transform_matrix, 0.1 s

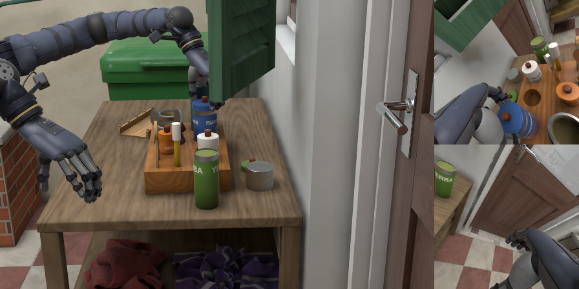R 500 -200 880, 0 0 -100, 100 -1 0, 87, tips 16 -4 125, 21 97 125, 4 98 125, -12 98 121, -28 98 106. L 585 347 887, -1 1 -100, -89 46 1, 56, tips 15 -8 124, 25 -80 125, 6 -80 125, -10 -43 56, -22 -41 51. Base. Camera 1026 -1064 1321, -26 90 -35, 96 28 -1
right matrix: 0.006 1.000 0.000 0.500 1.000 -0.006 0.004 -0.200 0.004 0.000 -1.000 0.880; gripper: 0.087; thumb: 0.016 -0.004 0.125; index: 0.021 0.097 0.125; middle: 0.004 0.098 0.125; ring: -0.012 0.098 0.121; little: -0.028 0.098 0.106
left matrix: -0.462 -0.887 -0.009 0.585 -0.887 0.462 0.006 0.347 -0.001 0.011 -1.000 0.887; gripper: 0.056; thumb: 0.015 -0.008 0.124; index: 0.025 -0.080 0.125; middle: 0.006 -0.080 0.125; ring: -0.010 -0.043 0.056; little: -0.022 -0.041 0.051
base: 0.000 0.000 0.000

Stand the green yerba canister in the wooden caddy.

right matrix: 0.004 1.000 0.001 0.500 1.000 -0.004 0.006 -0.200 0.006 0.001 -1.000 0.880; thumb: 0.015 -0.005 0.125; middle: 0.004 0.099 0.125; little: -0.028 0.098 0.105
left matrix: -0.462 -0.887 -0.010 0.584 -0.887 0.462 0.005 0.347 0.000 0.011 -1.000 0.882; gripper: 0.042; thumb: 0.018 -0.052 0.114; index: 0.022 -0.058 0.121; middle: 0.005 -0.059 0.119; little: -0.021 -0.041 0.051
